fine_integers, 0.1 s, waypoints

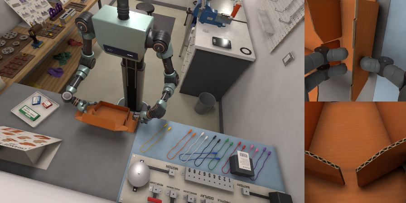R 397 -107 871, 0 88 -47, 100 0 1, 126, tips 0 -92 136, 12 76 144, -12 76 146. L 378 201 914, 1 -56 -83, -3 83 -56, 15, tips 0 15 129, 12 -17 130, -12 -18 130. Base. Camera 863 344 1914, -56 -7 -83, -27 96 10
39673,-10750,87149,-15533,-15676,-9438,12610,0,-9154,13571,1151,7559,14445,-1151,7598,14563,37757,20105,91359,-459,29997,-9155,1535,0,1518,12922,1151,-1685,13048,-1152,-1769,13030,0,0,0

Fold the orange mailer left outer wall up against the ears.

39628,-10543,86831,-15516,-15657,-9256,12610,0,-6831,14699,1151,5020,15111,-1151,6229,15020,37729,20858,90496,-460,30442,-7596,1046,0,1860,12978,1151,-767,13060,-1151,-879,13042,1,-14,-2
